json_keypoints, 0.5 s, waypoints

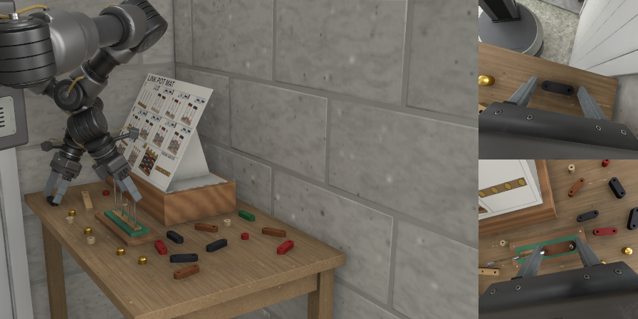R 473 -104 112, 42 -20 -88, -43 -90 0, 64. L 522 258 24, -43 18 -88, 38 92 0, 79. Camera -582 -1118 589, 81 53 -26, 54 -84 -1
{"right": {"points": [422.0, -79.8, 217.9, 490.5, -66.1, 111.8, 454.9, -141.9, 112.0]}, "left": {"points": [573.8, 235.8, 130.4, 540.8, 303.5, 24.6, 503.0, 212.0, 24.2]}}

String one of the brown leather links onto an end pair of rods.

{"right": {"points": [421.8, -80.0, 152.5, 488.3, -70.9, 46.5, 457.3, -137.0, 46.5]}, "left": {"points": [573.6, 236.0, 123.6, 540.9, 303.7, 17.8, 502.9, 212.3, 17.3]}}
